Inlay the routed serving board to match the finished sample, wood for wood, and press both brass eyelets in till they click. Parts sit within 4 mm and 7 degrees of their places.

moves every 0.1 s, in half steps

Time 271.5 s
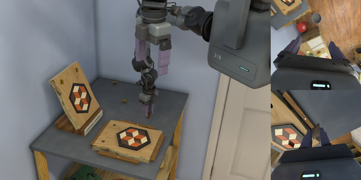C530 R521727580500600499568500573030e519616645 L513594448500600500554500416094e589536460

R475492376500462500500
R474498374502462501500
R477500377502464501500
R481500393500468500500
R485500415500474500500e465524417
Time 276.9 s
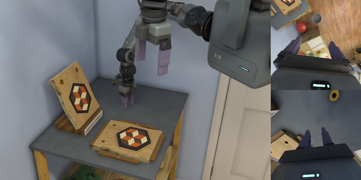C530 R494734616500600500567500574039e524606651 L513594448500600500554500416094e590536460

R479500608500516500500
R484502593499514502500
R487504575499512502500
R490506549500508500500
R494506529
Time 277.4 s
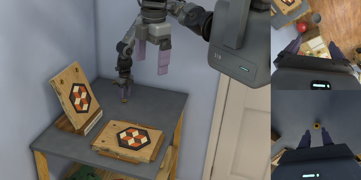C530 R489735639500600500575500566039e527601653 L513594448500600500554500416094e590536460

R499504512500502500500
R499502504
hold
hold
hold
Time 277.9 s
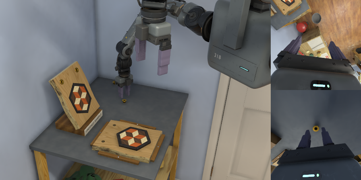C530 R489736641500600500576500565039e527602653 L513594448500600500554500416094e590536460

R501512498
R501524498
R501532498
R500532500
R500526500
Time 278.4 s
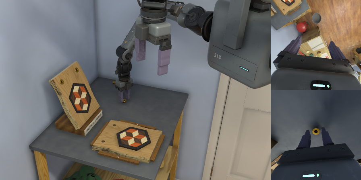C530 R489743640500600499576500565039e525606651 L513594448500600500554500416094e589536460

R500516500502500501473
R500508500
R500502500500500500500
R499500502
hold
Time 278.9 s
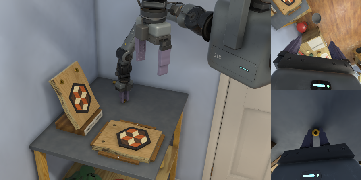C530 R489744641500600500576500565025e524608651 L513594448500600500554500416094e589536460

hold
R500498500
R501486498
R498470493
R494452471
R491442443
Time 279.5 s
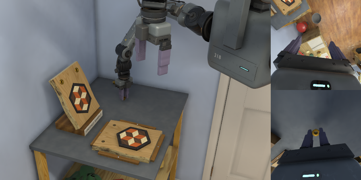C530 R488736636500600500576500565025e526604652 L513594448500600500554500416094e589536460

R489450416
R487468399
R486484388
R485494385
R486500384
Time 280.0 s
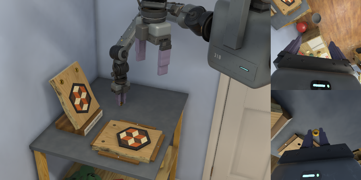C530 R485730607500600500576500565025e522608649 L513594448500600500554500416094e589536460

R485500385e454546458
R486500388
R483498391
R490502410
R491500429
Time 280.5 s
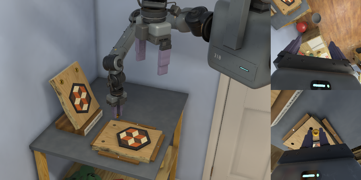C530 R481730579500600500576500565025e510620636 L513594448500600500554500416094e589536461

R493500452
R496500470
R499500487
R499500496
hold
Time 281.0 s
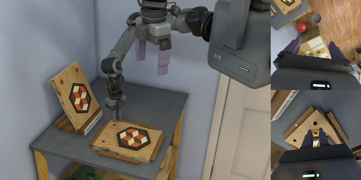C530 R481730573500600500576500565025e507623631 L513594448500600500554500416094e589536461

hold
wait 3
R496508505
R493516509
R493522510
R491526510
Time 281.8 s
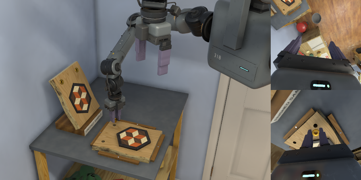C530 R479733575500600500576500565025e507624631 L513594448500600500554500416094e589536461

R493526509
R496522505
R498516501
R499510502
R500510500
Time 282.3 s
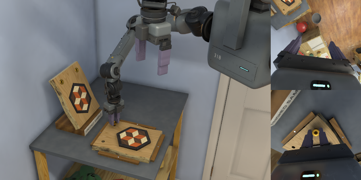C530 R478738576500600500576500565025e507626630 L513594448500600500554500416094e589536461

R500512500
R500512500
R499512502500500500510
R500506500500500500506
hold
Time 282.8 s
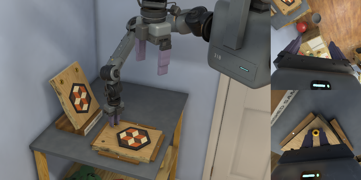C530 R478741576500600500576500565025e506627629 L513594448500600500554500416094e589536461

R500500500
hold
hold
hold
hold
R500488500
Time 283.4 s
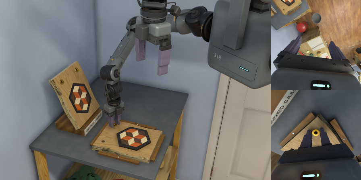C530 R478741576500600500576500565031e506627629 L513594448500600500554500416094e589536461

R500478500500500500482
R498484499
R500494500
hold
R500500500
